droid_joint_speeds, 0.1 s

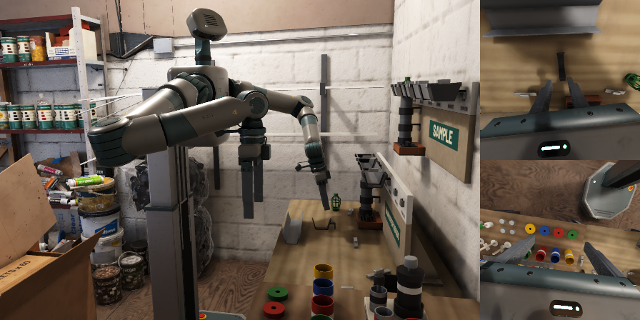R joints -31 73 37 132 82 -103 32, 338 -511 342, 0 0 -100, 0 100 0, 128. L joints 77 43 -118 115 -131 62 -85, 520 239 114, 21 3 -98, -14 99 0, 40. Torso joints 858. Base. Camera 522 -1449 640, -22 96 -18, 97 22 -3

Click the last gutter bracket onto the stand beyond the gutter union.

[0.00, 0.00, 0.00, 0.00, 0.00, 0.00, 0.00, 0.00, -0.08, 0.00, -0.03, -0.12, -0.06, -0.13, -0.10, 0.69, 0.000, 0.000, 0.000, 0.00]
